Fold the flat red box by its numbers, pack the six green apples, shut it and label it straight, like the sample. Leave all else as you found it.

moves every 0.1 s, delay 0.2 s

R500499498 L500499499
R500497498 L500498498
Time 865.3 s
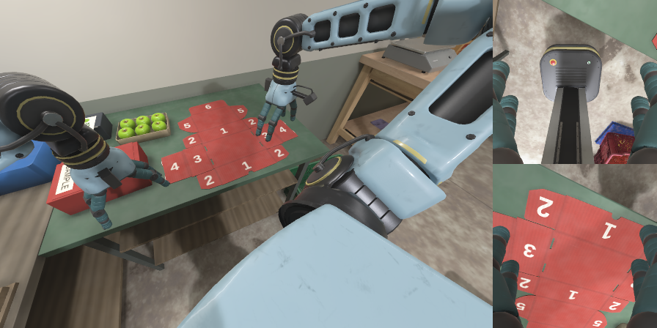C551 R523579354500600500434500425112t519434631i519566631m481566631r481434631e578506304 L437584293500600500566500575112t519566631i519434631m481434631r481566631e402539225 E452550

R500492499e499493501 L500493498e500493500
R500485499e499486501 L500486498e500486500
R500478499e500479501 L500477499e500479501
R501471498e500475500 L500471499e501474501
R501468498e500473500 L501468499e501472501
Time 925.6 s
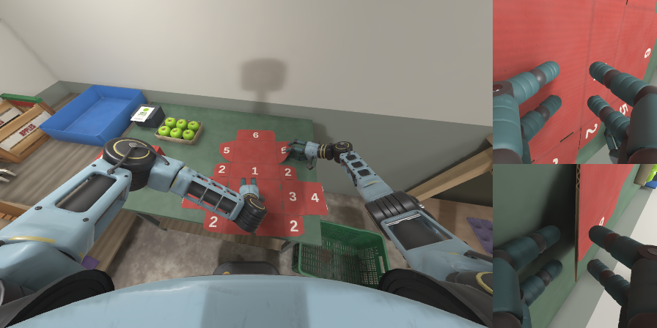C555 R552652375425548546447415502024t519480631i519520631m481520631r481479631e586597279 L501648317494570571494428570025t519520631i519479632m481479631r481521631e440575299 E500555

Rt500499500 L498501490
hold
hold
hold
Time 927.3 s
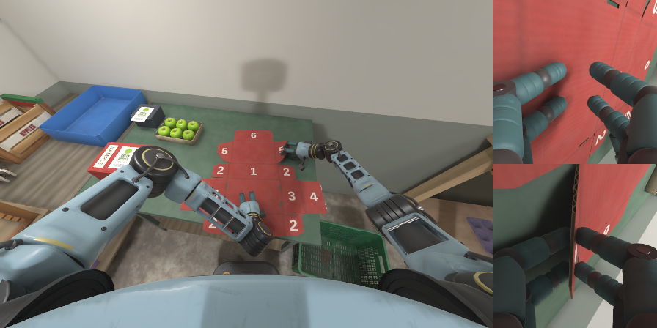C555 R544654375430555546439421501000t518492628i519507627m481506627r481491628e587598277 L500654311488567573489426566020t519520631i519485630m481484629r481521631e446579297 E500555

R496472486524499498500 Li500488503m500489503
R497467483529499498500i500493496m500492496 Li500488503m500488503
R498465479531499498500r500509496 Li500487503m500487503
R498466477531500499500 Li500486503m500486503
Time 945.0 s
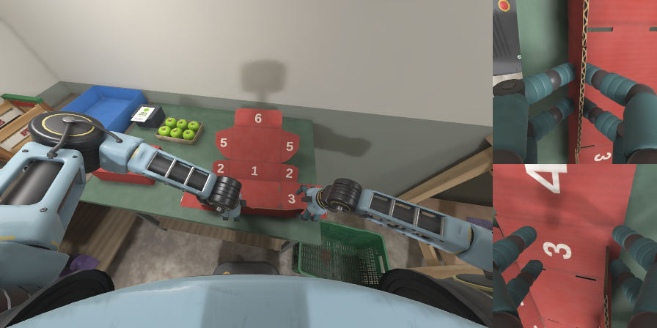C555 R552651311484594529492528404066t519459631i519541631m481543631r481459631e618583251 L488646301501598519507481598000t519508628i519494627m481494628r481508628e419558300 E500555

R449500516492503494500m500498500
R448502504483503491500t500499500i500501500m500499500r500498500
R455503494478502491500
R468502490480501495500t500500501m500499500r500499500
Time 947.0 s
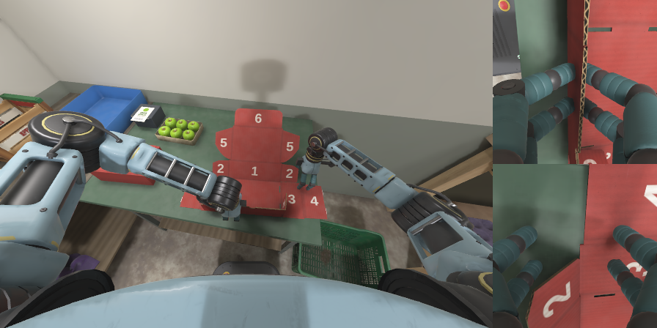C555 R557653335497599490492490401066t519459631i519542631m481541631r481459631e599591274 L488646301502598519507481598000t519508628i519494627m481494628r481508628e419558299 E500555

R473486461504500509500i500499500m500499500r500502500
R462489466506500508500
R453494478506500504500r500502500
R450499490505500500500t500499500m500501500
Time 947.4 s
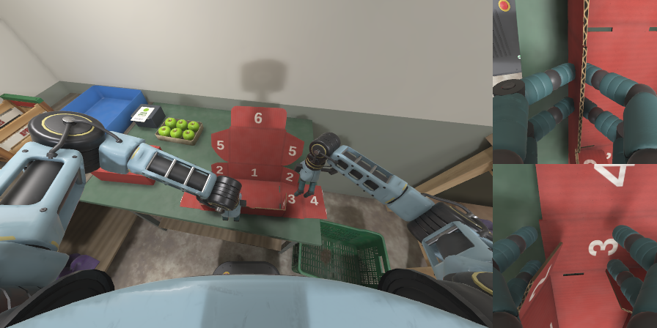C555 R551647323490599495492494401065t519460631i519541631m481540631r481458631e605591267 L488646301501598519507481598000t519508628i519494627m481494628r481508628e419558299 E500555

R454503499503500497500
R466504503501500495500t500501500i500499500m500499500
R496500501499500495500t500501500m500499500r500502500
R526494498498500495500t500504500i500496500m500496500r500504500
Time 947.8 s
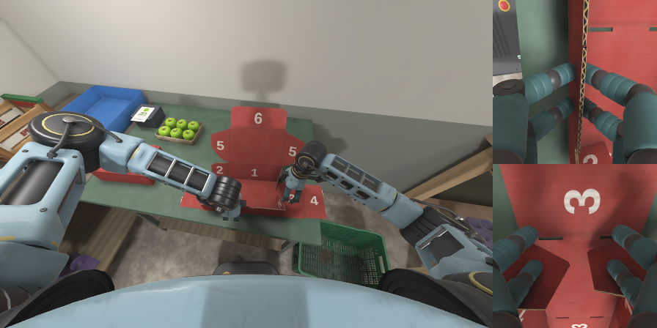C555 R535647320490599500492499400065t519459631i519541631m481541631r481460631e598596271 L488646301501598519507481598000t519508628i519494627m481494628r481507628e419558300 E500555

R541486494499500496500t500504500i500494500m500494500r500506500
R540479492501500496500t500508499i500487499m500487499r500513499
R527474492504500496500t500513498i500481497m500481497r500519497
R513473491507500496500i500483497
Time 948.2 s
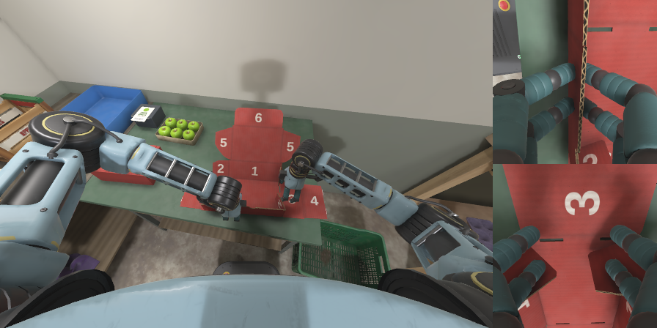C555 R543644319495600499491499400058t519463631i519537631m481537631r481464631e604592268 L488646301501598519507481598000t519508628i519494627m481494628r481508628e419558299 E500555

R501474490508500497500t500514498i500482496m500482496r500517496
R493478487507500497500t500498502i500504502m500504502r500495502
R483484484506500498500t500496502i500509503m500509503r500491503
R475490480506500498500t500496502i500509503m500509503r500491503
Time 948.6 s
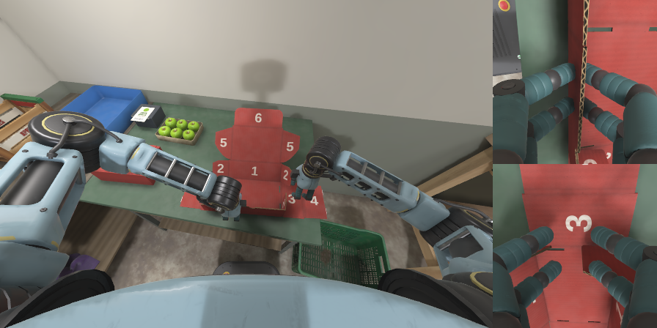C555 R547635316499600507491507401024t519477629i519518628m481518628r481483628e608588266 L488646301501598519507481598000t519508628i519494627m481494628r481508628e419558300 E500555

R467495477505500499500
R464499476505500500500
R472500483t500501500
hold
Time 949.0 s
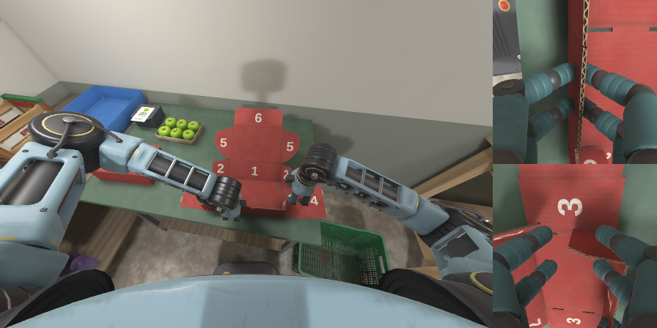C555 R539632309501599514492514401037t519473631i519526631m481526631r481474631e604592267 L488646301501598519507481598000t519508628i519494627m481494628r481508628e419558300 E500555

hold
hold
hold
hold
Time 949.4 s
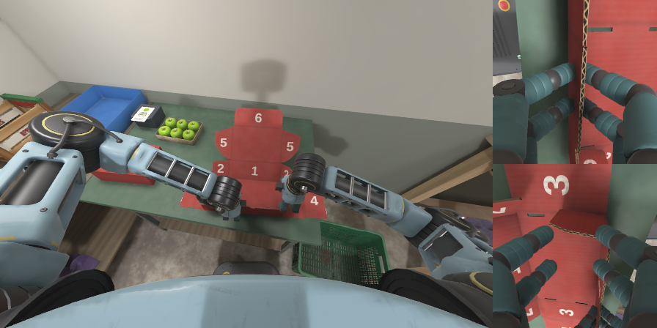C555 R534632306500599516492516402036t519474631i519526631m481526631r481474631e602594268 L488646301501598519507481598000t519508628i519494627m481494628r481508628e419558300 E500555

hold
R499500499
R498499497
hold
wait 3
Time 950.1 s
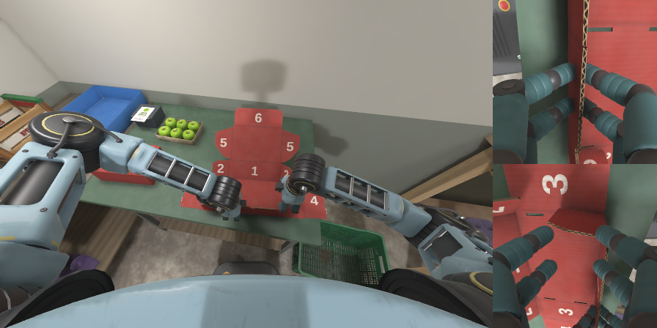C555 R533632305500599516492516402036t519474631i519526631m481526631r481474631e602594268 L488646301501598519507481598000t519508628i519494627m481494628r481508628e419558300 E500555

R486501493502499499500t500502500i500497500m500497500r500503500e493500509
R474503486503499498500t500506499i500492498m500491498r500509498e485500518
R469503482504499498500t500502499i500497499m500497499r500503499e482499522
R472502483503500499500t500507498i500490497m500490497r500510497e483498520
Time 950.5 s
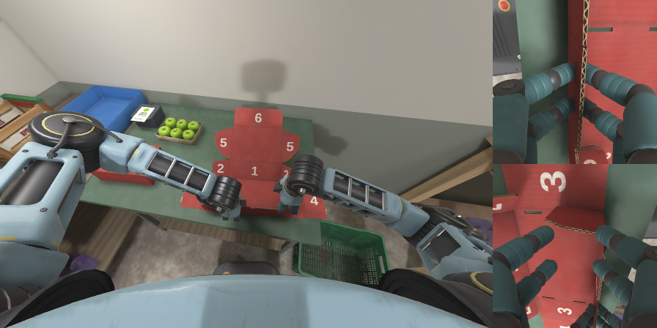C555 R530632303501598518492518402032t519476631i519524631m481524631r481476631e600594271 L488646301501598519507481598000t519508628i519494627m481494628r481508628e419558300 E500555

R482501488t500502500i500498500m500498500r500502500e489498513
Rt500507499i500491498m500491498r500509498
Rt500497501i500503502m500503502r500497502
Rt500497501i500504502m500504502r500496502
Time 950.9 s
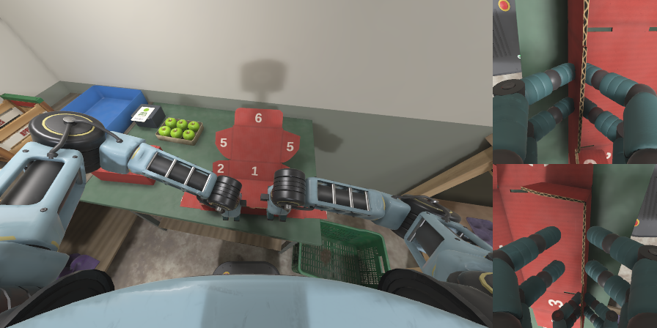C555 R523633299502598521492521403021t519481630i519518629m481517629r481483629e596593276 L488646301502598519507481598000t519508628i519494627m481494628r481508628e419558300 E500555

Rt500496501m500506502r500494502
hold
R499507500t500501499i500497499m500497499r500503499e502498501
R499520500t500506498i500489497m500489497r500511497e504496501
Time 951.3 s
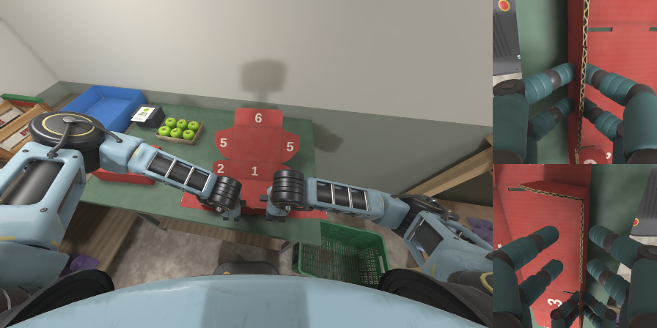C555 R523633299502598521492521402026t519478631i519521631m481521631r481479631e595593276 L488646301502598519507481598000t519508628i519494627m481494628r481508628e419558300 E500555

R499530500t500504500i500495500m500496500r500504500e503498499
R499532499
R499525499t500501502i500499502m500499502r500501502
R500515499499501500500t500503501m500498501r500502501
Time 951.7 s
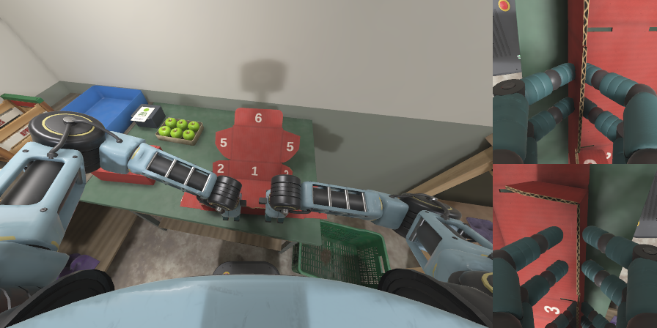C555 R523641299502598521492521402016t519482630i519515630m481515630r481485630e596593276 L488646301501598519507481598000t519508628i519494627m481494628r481508628e419558300 E500555

R500507500t500504500i500496500m500496500r500504500
Rt500505500i500496500m500496500r500504500
R499502500t500505500i500494500m500495500r500505500
Rt500505500i500495500m500495500r500505500
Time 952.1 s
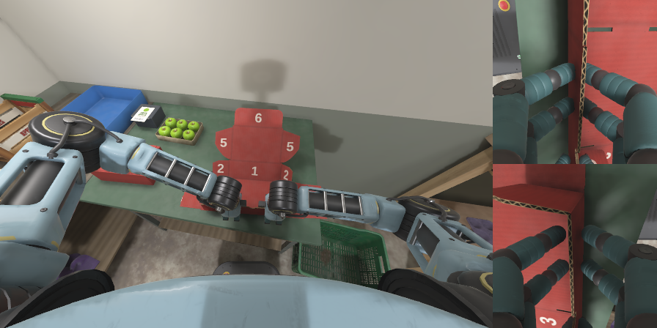C555 R523645299503598520491520402010t519486631i519513631m481513631r481487631e596594275 L488646301502598519507481598000t519508628i519494627m481494628r481508628e419558300 E500555

R499501500t500505500i500495500m500495500r500505500
Rt500505500i500499500m500500499r500505500
Rt500505500m500501500r500504500
Rt500503498i500493497m500494497r500505497
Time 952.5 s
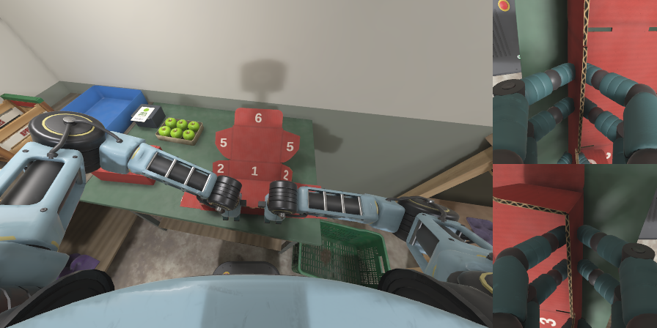C555 R522645299502598520491520402001t519492631i519509632m481510631r481492632e596594275 L488646301501598519507481598000t519508628i519494627m481494628r481508628e419558300 E500555

R500502500t500507496i500484492m500484493r500512493
R500503500t500511493i500476487m500476488r500519489
R500504501t500513493i500476487m500477488r500520488 L498506500
R500505501499500500500 L498505500
R500506502t500512494i500478488 L497504501500501500500t500496498i500506497m500507497r500493497
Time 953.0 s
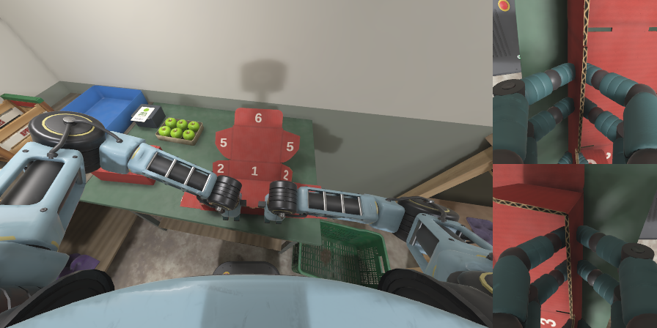C555 R522646299502598520491520402000t519493630i519507631m481507630r481494630e596594275 L488646301502598519507481598000t519508629i519494627m481494628r481508628e419558300 E500555

L496504501501501500500t500499500i500499500m500499500r500499500
R500506502500500500500m500479489 L496503502t500502500i500498500m500498500r500502500
L495502502501501500500
L494501502501501500500i500499500m500499500
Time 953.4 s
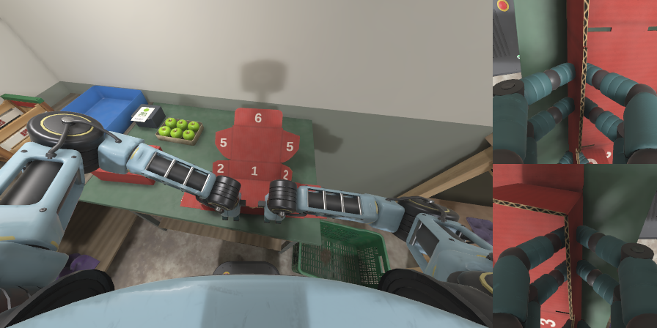C555 R522646299502598519492519402000t519494630i519507630m481507630r481494630e596594275 L487646302502598520507480598000t519509629i519493628m481492628r481509629e418558300 E500555

L492500502t500503500i500498500m500498500r500502500
L489501503501501500500t500507501i500491501m500492501r500507501
L486502504t500508502i500488503m500490503r500509502
L484503505501500500500t500510502i500487503m500489503r500510502
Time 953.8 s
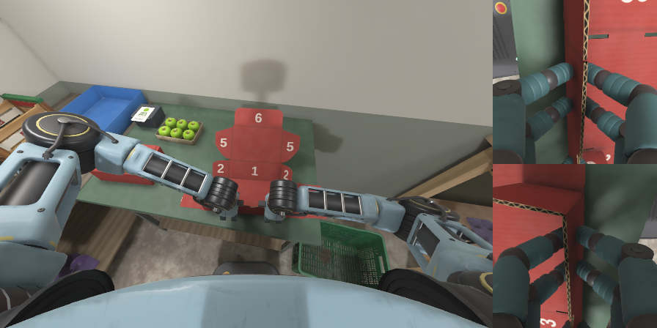C555 R523646299502598519492519402000t519493630i519507630m481507630r481494630e596594275 L485646302502598521508479597007t519513629i519490628m481490628r481512629e416558299 E500555

L484503505m500491502r500508502
L484503505501500500500t500508501i500492501m500491501r500508501
L483504505501500500500
L481504505501500499500t500506500i500494500m500493500r500507500
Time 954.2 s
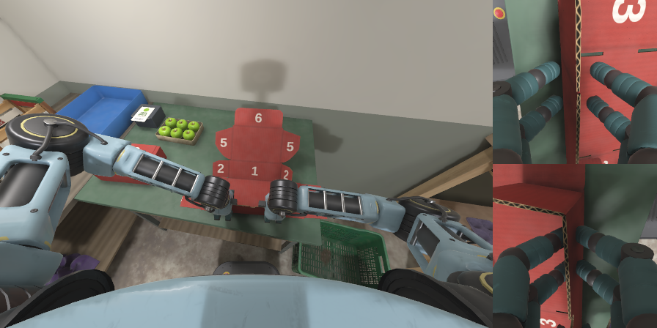C555 R523646299502598519492519402000t519493630i519507630m481507630r481494630e596594275 L480647304502598521509478597029t519523631i519477631m481478631r481522631e412557297 E500555

L479504505501501498500
L476504506501501496500t500505500i500494500m500494500r500506500e474495485
L473505507500501495500i500496500e469497480
L471505507500502493500t500505500i500494500m500494500r500506500e464501473
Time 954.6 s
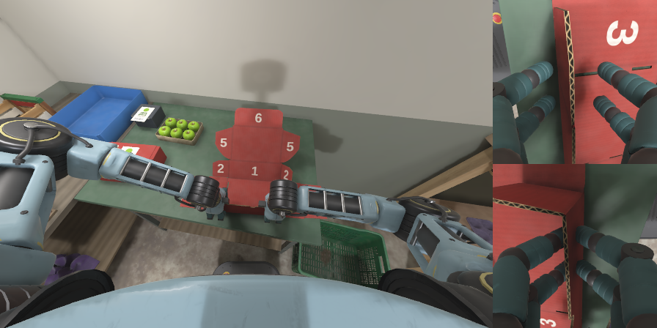C555 R523646299502598519492519402000t519493630i519507630m481507630r481494630e596594275 L473649306505597523509477597041t519529631i519472631m481472631r481528631e404557293 E500555

L470505507500502492500t500504500i500496500e460506466
L470505507501502492500t500505500i500494500m500494500r500506500e460508462
L470504509501502492500t500504500i500496500e466508462
L478503516502501494500t500504500i500496500m500496500r500504500e478505474
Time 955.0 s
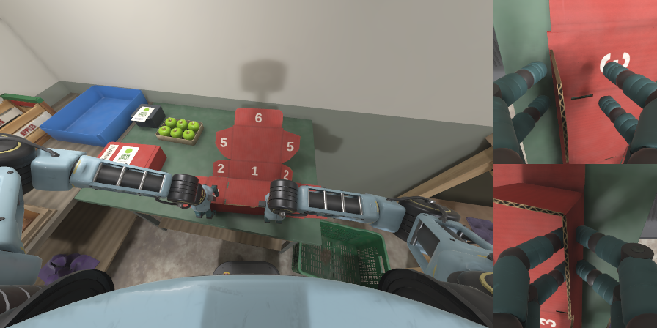C555 R523646299502598519492519402000t519493630i519507630m481507630r481494630e597594275 L463650308514597522509476597051t519534631i519466631m481466631r481534631e392558282 E500555

L490502526503501496500e492504490
L507500535505500498500t500503500i500497500m500497500r500503500e509504510
L522499538508500499500
L535498534507500500500t500503500i500497500m500498500r500503500
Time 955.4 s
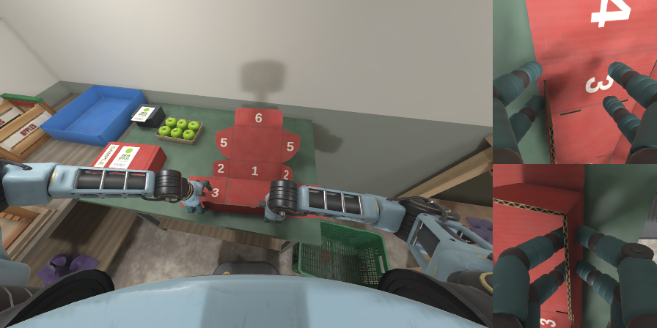C555 R523646299502598519492519402000t519493630i519507630m481507630r481494630e597594275 L459651316520595525509473596059t518538631i519463631m481461631r481537631e388559278 E500555

L545498525504499502500m500498500
L549499512496498505500t500502500i500497500m500497500r500503500
R500505500 L550501499487497510500e557504539
L544502489482497512500t500502500i500497500m500498501r500503500e559501535
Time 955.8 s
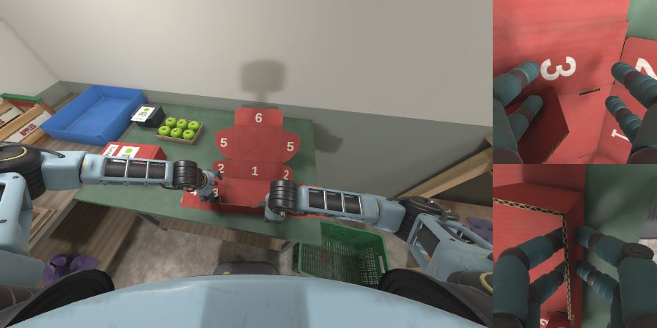C555 R523646299502598519492519402000t519493630i519507630m481507630r481494630e597594275 L472651325517594529509469595064t518540631i519460631m481458631r481540631e399562288 E500555

L535503483480498511500i500498500
L515502491487500503500t500501500i500499500m500500501r500501500
L489500509498501493500m500501500
L464497520508501487500t500499500i500501500r500499500
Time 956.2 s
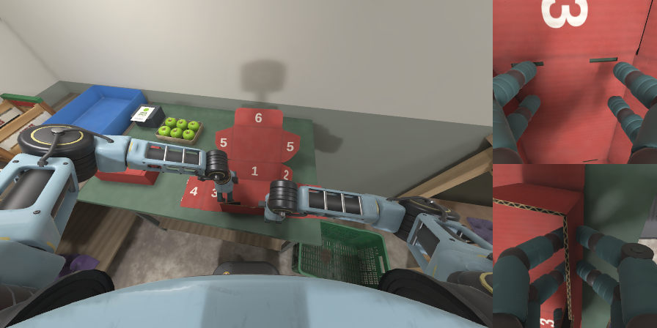C555 R522646299502598519492519402000t519493630i519507630m481507630r481494630e596594274 L483652321506599509509490599068t518542631i519458631m481457632r481542631e414563297 E500555

L445495519512501489500m500501499
L436493514507501496500
L434489511497500506500e467484477
L440491517488499512500e490485494
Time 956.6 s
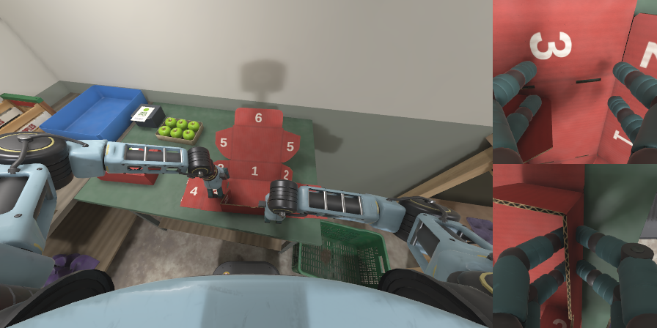C555 R523646299502598519492519402000t519493630i519507630m481507630r481494630e597594275 L469650327517597518509480598067t518541631i519459631m481458631r481541631e399561288 E500555

L453497528483498514500e512491511
L471507539482499512500e532503524
L490516548484499507500
L511518541489500504500
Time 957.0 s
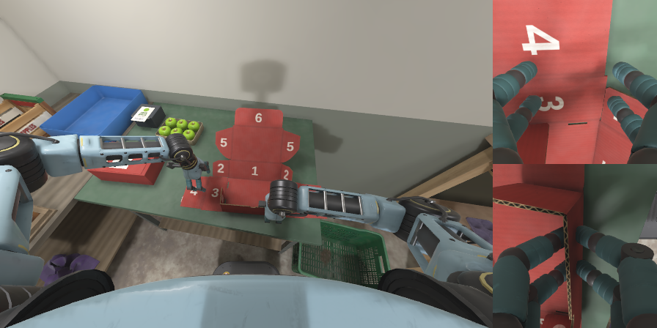C555 R523646299502598519492519402000t519493630i519507630m481507630r481494630e597594275 L451649335504600502509497600066t518541631i519459631m481458631r481541631e399558289 E500555

L530513524494500501500
L534507508
L525502501
hold
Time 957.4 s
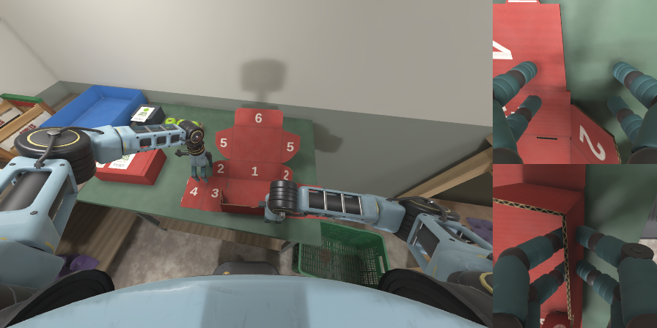C555 R523646299502598519492519402000t519493630i519507630m481507630r481494630e596594274 L457654345501600492509508599066t518541631i519459631m481458631r481541631e414564296 E500555

hold
hold
hold
hold
hold
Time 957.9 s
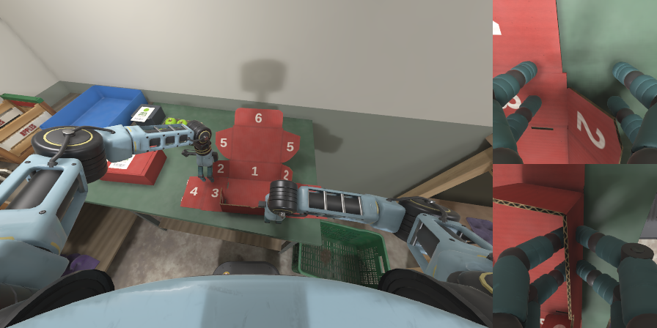C555 R523646299502598519492519402000t519493630i519507630m481507630r481494630e596594274 L460654345501600492509508599066t518541631i519459631m481458631r481541631e416564297 E500555

L500500500
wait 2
L500492488
L500485475500500499500
L502482464500500496500
L506483457500499493500t500499500i500502500m500502500r500498500
L518487456502499491500i500501500m500501500r500498500
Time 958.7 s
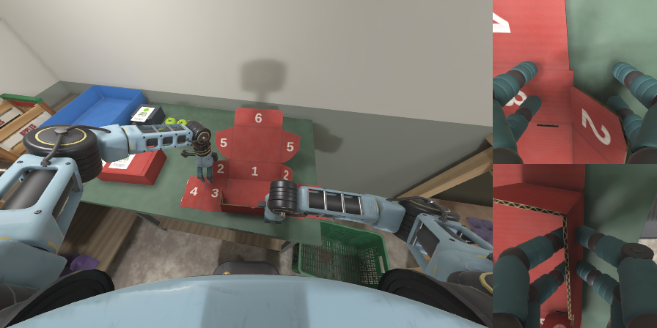C555 R523646299502598519492519402000t519493630i519507630m481507630r481494630e596594274 L460652341502600493509507599066t518541631i519459631m481458631r481542631e410561295 E500555

L531489460504500491500
L542494471504500495500e504496503
L547499481504501499500t500501500i500499500e523498514
L544503491502501503500
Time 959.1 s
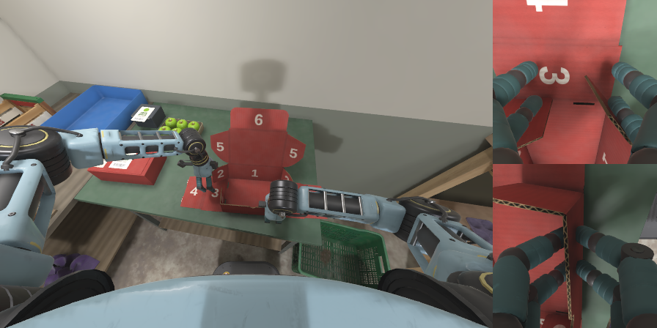C555 R523646299502598519492519402000t519493630i519507630m481507630r481494630e597594274 L467647327511599496508503600065t518540631i519460631m481459631r481542631e404559292 E500555

L533504497501500505500t500499500i500502500m500502500r500497500
L503500501500500505500t500499500i500501500m500501500
L474493503499501505500m500502500
L458478506500508504500t500495500i500508500m500508500r500492500
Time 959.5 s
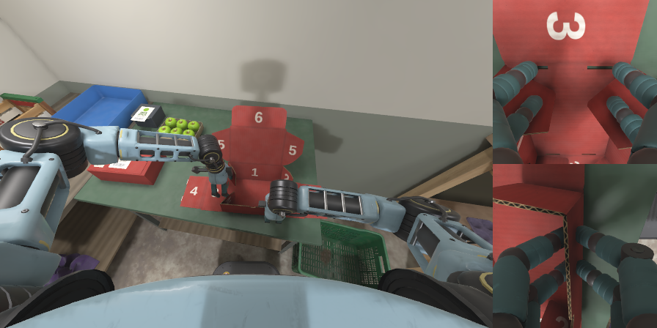C555 R523646299502598519492519402000t519493630i519507630m481507630r481494630e596594275 L480647324508600499509500600065t518540631i519460631m481460631r481540631e413558297 E500555

L459466508500517504500t500499500i500501500m500501500r500498500
L473460511502529502500t500495500i500508500m500508500r500492500
L488462513502538500500t500499500i500501500m500501500r500500501
L499473515502543497500i500501500m500499500r500501500
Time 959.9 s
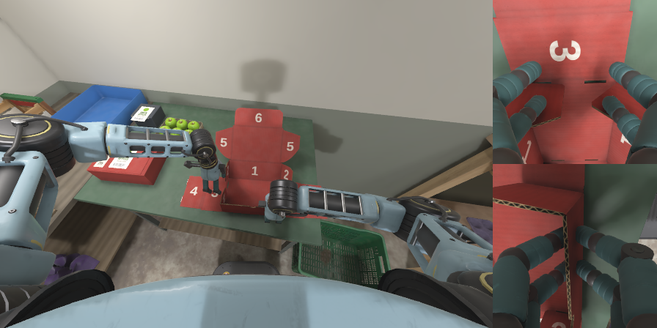C555 R523646299502598519492519402000t519493630i519507630m481507630r481494630e597594275 L468640326503600499520501598058t518538631i519464631m481464631r481535631e405552293 E500555

L504485515501545495500t500499500i500501500m500501500r500501500
L506493515501546493500i500499500m500499500r500501500
L507497515500547492500i500501500m500501500r500499500e506504504
L507499515500547491500t500495499i500507499m500507499r500493499e508505505
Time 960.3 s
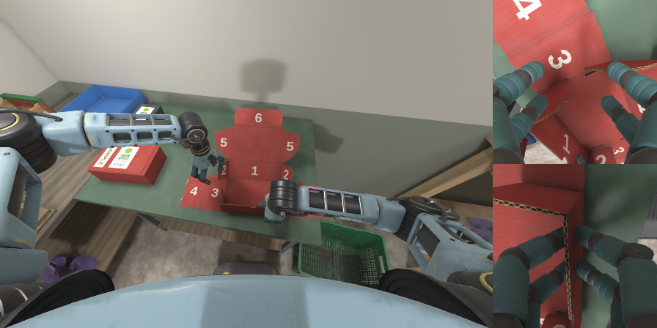C555 R523646299502598519492519402000t519493630i519507630m481507630r481494630e597594275 L467631331506600498565497576054t518536631i519465631m481465631r481535631e404551292 E500555

L507500515500546491500t500496500i500503500m500503500r500497500
L507500515500546491500t500495499i500507499m500507499r500493499
L507499515501546491500t500498500i500501500m500501500r500499500
L507499515501545491500t500496499i500507499m500507499r500493499
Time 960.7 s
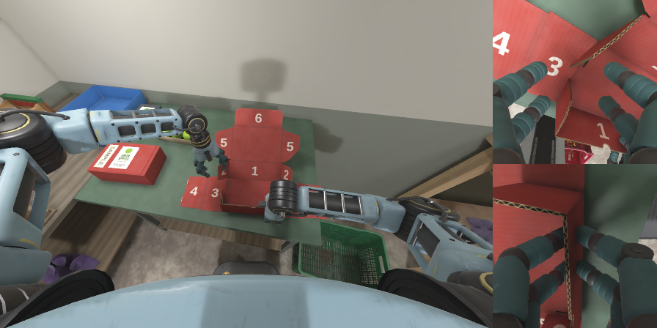C555 R523646299502598519492519402000t519493630i519507630m481507630r481494630e597594274 L469631336514599492594489532047t519532631i519469631m481469631r481531631e407553294 E500555

L507499514501543492500t500501501i500500501m500500501r500500501
L506499511500534494500t500500501i500499501m500499501
L504499507500523496500r500503501
L502500503500512498500i500498500
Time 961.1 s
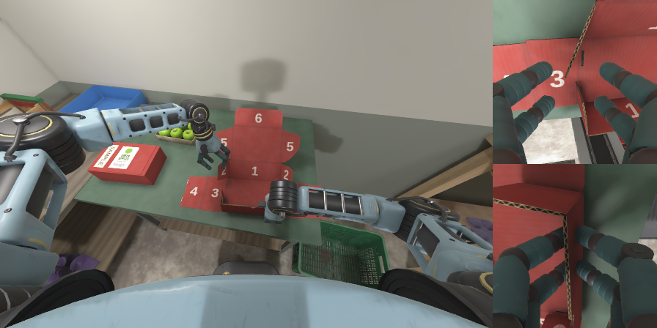C555 R523646299502598519492519402000t519493630i519507630m481507630r481494630e597594274 L472631341518597484596480481041t519530631i519473631m481473631r481527631e412557297 E500555

L500500501501505499500
L500500500
hold
hold
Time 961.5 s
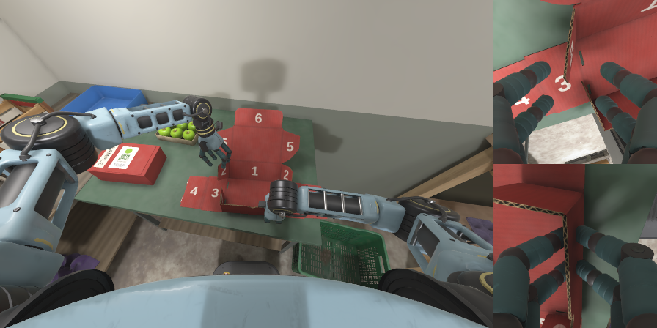C555 R523646299502598519492519402000t519493630i519507630m481507630r481494630e596594274 L472630342518597482591477467044t518530631i519470631m481471631r481530631e414557297 E500555

Ri500480490m500481490r500519490 L495509502499506493500t500497499i500503499m500504499r500496499
Rt500511495i500481491m500482491r500518491 L492519503498511487500t500494498i500509498m500509498r500491498
Rt500510495i500482491r500517491 L494529500499511488500t500495500i500505500m500505500r500495500
Ri500483491m500483491 L501533496t500496501i500504501m500504501r500496501
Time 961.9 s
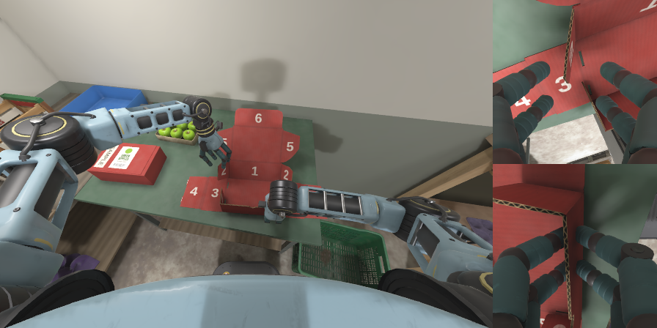C555 R523646299502598519492519402000t519493630i519507630m481507630r481494630e596594274 L472632343521596481589473463041t519529631i519471631m481472631r481528631e413560297 E500555

Rt500509496m500484492r500516492 L505530494t500497501i500503501m500502501r500498501
Ri500483492 L507525494500500499500t500499500i500502500m500503500r500497500
Ri500484492 L506520495t500494498i500509498m500509497r500491497
L505516496t500495500i500505500m500505500r500495500
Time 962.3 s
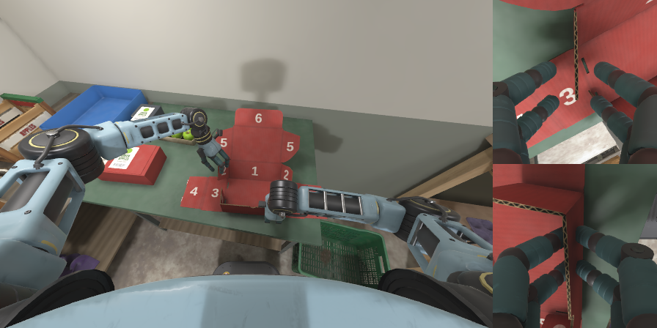C555 R523646299502598519492519402000t519493630i519507630m481507630r481493630e597594274 L472642342527594478584466457031t519523631i519477631m481477631r481523631e414566296 E500555

L503512497m500504500r500496500
L502508498t500497501i500503501m500502501r500498501
L501505498t500496501i500503501m500503501r500496501
Lt500497500i500502500m500501500r500499500
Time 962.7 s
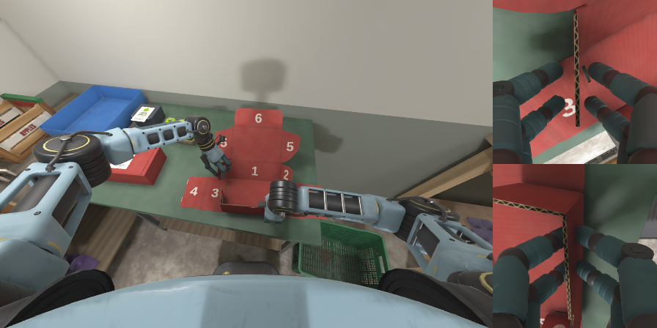C555 R523646299502598519491519402000t519493630i519507630m481507630r481493630e597594274 L474647340528594478583465457020t519519631i519482631m481483631r481517631e415568296 E500555

Lt500496498i500505498m500506498r500494498
Lt500495500i500505500m500505500r500496500
Lt500497499i500504499m500504499r500495499
Rm500485493r500515493 Lt500494498i500508497m500508497r500492497
